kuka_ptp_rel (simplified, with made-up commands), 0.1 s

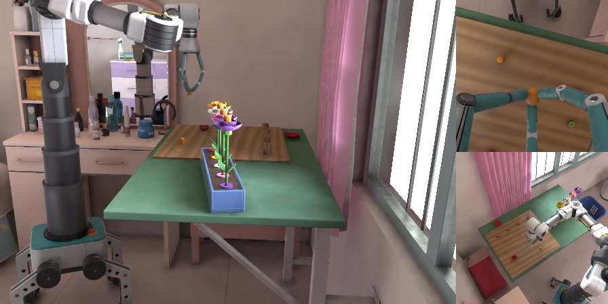R joints 70 39 -71 118 78 -101 26, 512 -104 1000, 0 2 -100, 66 76 1, 12, tips 0 -12 199, 12 7 199, -11 6 199. Torso joints 440. Base. Camera 22 -1792 1253, 35 89 -28, 93 -36 2

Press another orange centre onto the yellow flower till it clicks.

PTP_REL {A1 -0.18, A2 3.52, A3 1.34, A4 0.70, A5 1.22, A6 0.12, A7 -1.87}
GRIP(0.1)
